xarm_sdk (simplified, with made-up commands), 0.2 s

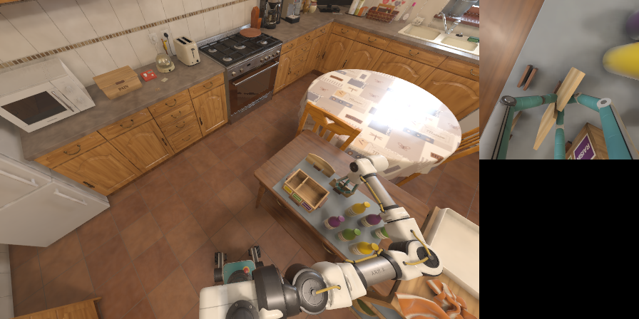R 441 -676 60, 0 0 -100, -56 83 0, 1, tips 0 -9 198, 4 4 197, -4 4 197. Base. Camera 139 -21 980, 54 -6 -84, -13 -99 -1
arm.set_servo_cartesian([440.8, -676.0, 59.8, 179.8, 0.1, -145.9])
arm.set_gripper_position(6)
arm.move_thumb(0.0, -9.2, 197.8)
arm.move_index(3.9, 4.1, 197.2)
arm.move_middle(-4.3, 4.2, 197.2)
base.move(0.0, 0.0, 0.0)

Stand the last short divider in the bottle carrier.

arm.set_servo_cartesian([440.5, -664.0, 98.1, 179.8, 0.1, -150.9])
arm.set_gripper_position(69)
arm.move_thumb(0.0, 9.0, 190.1)
arm.move_index(-12.2, -9.6, 188.2)
arm.move_middle(12.9, -9.6, 188.1)
base.move(0.0, 0.2, 0.0)
